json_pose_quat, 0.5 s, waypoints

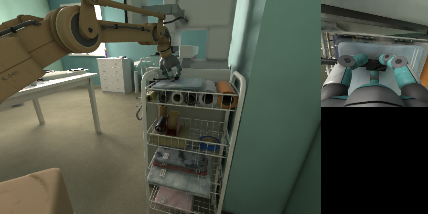R 483 -712 973, 6 -39 -92, -91 -39 11, 33, tips 0 -27 119, 20 12 119, -25 15 120. Camera -250 -277 1121, 84 -41 -36, -44 -90 0
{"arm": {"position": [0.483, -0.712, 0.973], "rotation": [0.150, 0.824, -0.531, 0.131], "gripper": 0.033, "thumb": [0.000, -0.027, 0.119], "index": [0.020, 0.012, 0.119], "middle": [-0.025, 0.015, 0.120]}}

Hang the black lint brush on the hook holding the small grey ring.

{"arm": {"position": [0.420, -0.704, 1.023], "rotation": [0.115, 0.855, -0.483, 0.150], "gripper": 0.018, "thumb": [0.000, -0.023, 0.117], "index": [0.016, 0.008, 0.117], "middle": [-0.018, 0.010, 0.116]}}
